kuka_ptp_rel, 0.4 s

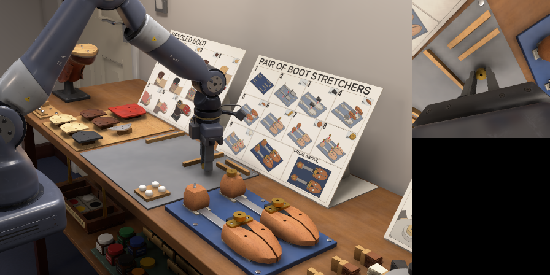R joints 15 46 81 0 52 7, 535 -122 26, 0 0 -100, -36 -93 0, 23. Torso joints 456. Base. Camera -248 -1079 577, 59 72 -36, 78 -63 2

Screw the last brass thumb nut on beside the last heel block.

PTP_REL {A1 2.85, A2 -3.08, A3 2.84, A4 -0.06, A5 0.29, A6 -27.87}
GRIP(0.0)
